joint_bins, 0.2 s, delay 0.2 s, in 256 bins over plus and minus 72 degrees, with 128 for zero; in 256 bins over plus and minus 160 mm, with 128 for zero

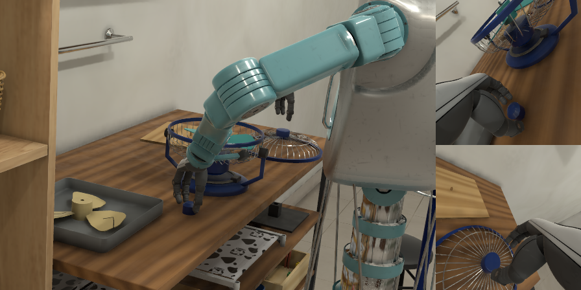R joints 59 89 -89 123 -152 71 -68, 356 -487 119, 0 0 -100, 57 -82 0, 60, tips 15 9 124, 21 84 125, 4 84 125. L joints 70 48 -109 104 30 -29 47, 430 160 26, 0 1 -100, -73 69 1, 48, tips 15 -15 124, 21 -79 126, 4 -78 125. Torso joints 340. Base. Camera -67 1688 642, 27 -92 -28, -95 -30 9

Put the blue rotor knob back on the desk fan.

128 128 128 128 128 128 128 159 128 128 128 128 128 128 128 128 128 128 128 128 128 128 128 128 130 128 128 128 128 128 128 128 128 128 128 128 128 128
